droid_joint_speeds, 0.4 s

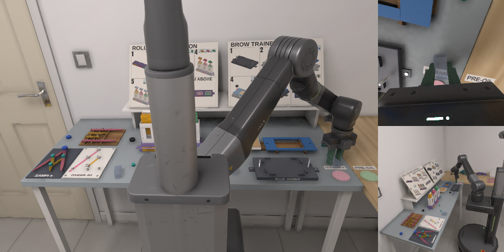R joints 48 61 60 0 59 -65, 436 -519 869, 0 0 -100, 29 -96 0, 25. Torso joints 485. Base. Camera -438 -49 1504, 87 9 -48, 8 -100 -5

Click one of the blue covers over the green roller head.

[0.00, -0.11, -0.01, 0.00, 0.12, -0.02, 1.00, 0.000, 0.000, 0.000, 0.000]
